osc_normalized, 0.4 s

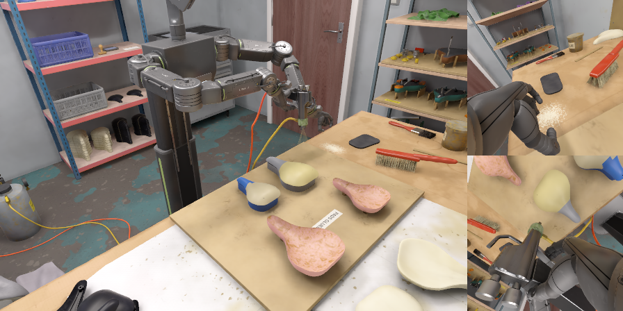R 506 204 359, 10 99 -13, -7 -13 -99, 60, tips 12 4 105, 19 79 106, 5 76 106, -9 36 47, -18 35 43. L 550 432 136, 39 -1 -92, -9 -100 -2, 31, tips 12 -9 91, 13 -69 92, 5 -36 62, -8 -34 56, -18 -33 50. Base. Camera 1195 -832 831, -62 60 -51, 72 69 -6

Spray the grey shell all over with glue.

[-0.111, 0.016, 0.002, 0.000, 0.000, 0.000, -0.13, 0.000, 0.000, 0.000, 0.000, 0.000, 0.000, 0.000, 0.000, 0.000, 0.000, 0.000, 0.000, 0.000, 0.000, 0.000, 0.000, 0.000, 0.000, 0.000, 0.000, 0.000, 0.22, 0.000, 0.000, 0.000, 0.000, 0.000, 0.000, 0.000, 0.000, 0.000, 0.000, 0.000, 0.000, 0.000, 0.000, 0.000, 0.000, 0.000, 0.000]
